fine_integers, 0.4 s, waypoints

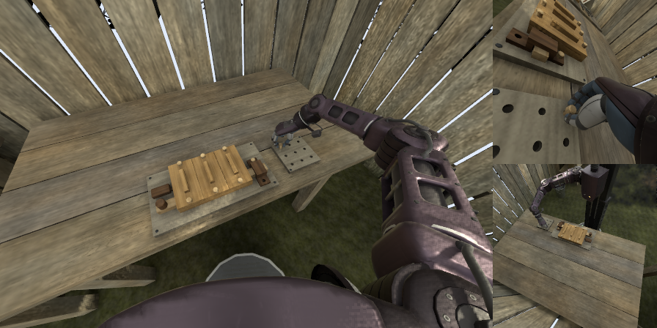R 563 -178 37, 0 0 -100, 17 98 0, 13, tips 13 26 104, 19 53 105, 5 51 105, -8 34 56, -18 33 50. Base. Camera 124 -8 536, 58 -4 -82, -7 -100 0
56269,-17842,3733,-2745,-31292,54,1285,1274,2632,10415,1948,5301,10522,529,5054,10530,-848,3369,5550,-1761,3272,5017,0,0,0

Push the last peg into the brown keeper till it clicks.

56270,-17819,5673,-2625,-31260,56,0,1272,3202,10276,1992,5283,10505,531,5041,10430,-848,3369,5250,-1783,3275,4671,-1,-13,-3
